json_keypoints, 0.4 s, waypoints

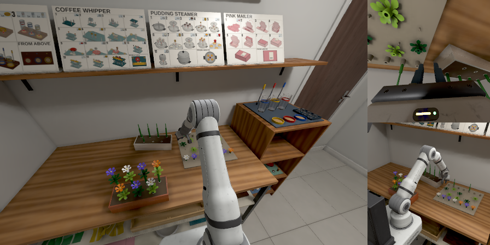R 748 2 103, 47 17 -87, -34 94 0, 26. Base. Camera 10 131 765, 81 -18 -56, -21 -98 0
{"arm": {"points": [691.5, -18.5, 206.9, 755.6, -19.4, 102.9, 740.1, 23.5, 103.0]}, "base": [0.0, 0.0, 0.000]}

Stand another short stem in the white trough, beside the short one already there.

{"arm": {"points": [729.6, -100.1, 192.0, 793.3, -102.7, 87.8, 778.6, -59.6, 87.7]}, "base": [0.2, 0.0, 0.000]}
